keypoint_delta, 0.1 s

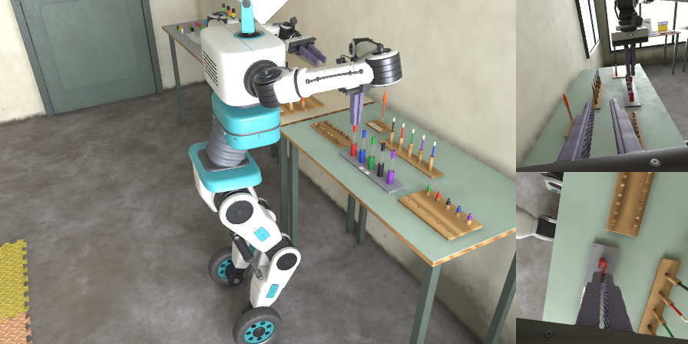R 309 741 1471, 0 100 0, 87 0 49, 6. L 225 648 1840, 51 24 -83, -85 0 -52, 26. Base. Camera 890, -2 54 84, 100 4 0

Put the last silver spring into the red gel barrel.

R500500500488500493512500507 L500500500 B500500500
